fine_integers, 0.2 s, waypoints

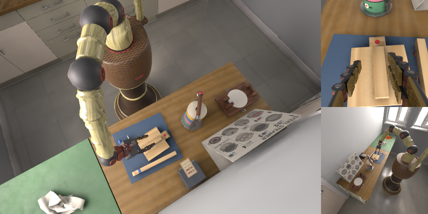R 566 -201 110, 6 71 -70, 100 -8 0, 50. Base. Camera 762 -248 1164, -29 21 -94, 60 80 -1
56630,-20120,11017,-18358,-16873,-7688,5038,0,0,0

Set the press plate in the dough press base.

56932,-20125,10841,-18294,-17031,-7603,5037,4,6,3
